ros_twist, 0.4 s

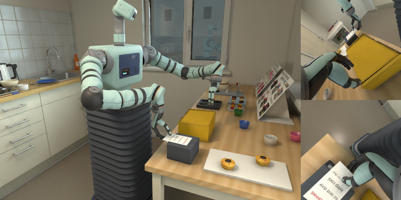R 427 -182 79, 71 5 -70, -69 -6 -72, 24, tips 12 21 104, 18 58 105, 3 58 105. L 510 194 152, 0 0 -100, -21 98 0, 38, tips 13 -15 105, 18 -66 105, 3 -67 105. Base. Camera 844 -944 515, -53 80 -29, 84 55 -2

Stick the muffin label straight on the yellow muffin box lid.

right_twist: {linear: {x: 0.013, y: 0.001, z: 0.000}, angular: {x: 0.00, y: 0.00, z: 0.00}}
right_gripper: {position: 0.025}
right_thumb: {thumb_x: 0.000, thumb_y: 0.000, thumb_z: 0.000}
right_index: {index_x: 0.000, index_y: 0.000, index_z: 0.000}
right_middle: {middle_x: 0.000, middle_y: 0.000, middle_z: 0.000}
left_twist: {linear: {x: 0.000, y: 0.000, z: 0.000}, angular: {x: 0.00, y: 0.00, z: 0.00}}
left_gripper: {position: 0.023}
left_thumb: {thumb_x: 0.000, thumb_y: -0.012, thumb_z: -0.002}
left_index: {index_x: 0.000, index_y: 0.011, index_z: -0.001}
left_middle: {middle_x: 0.000, middle_y: 0.005, middle_z: -0.001}
cmd_vel: {linear: {x: 0.000, y: 0.000}, angular: {z: 0.000}}
